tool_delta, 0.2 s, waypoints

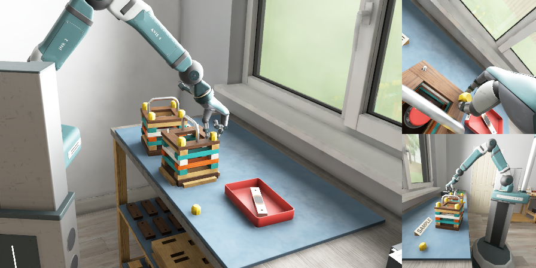R 59 540 1306, -9 99 -8, 92 11 38, 12, tips 15 27 124, 16 63 125, 6 44 72. Base. Camera 714, 1 38 92, 100 -3 0

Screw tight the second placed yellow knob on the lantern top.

R498500500495534547488t500506499i500496499m500500501 B500500500
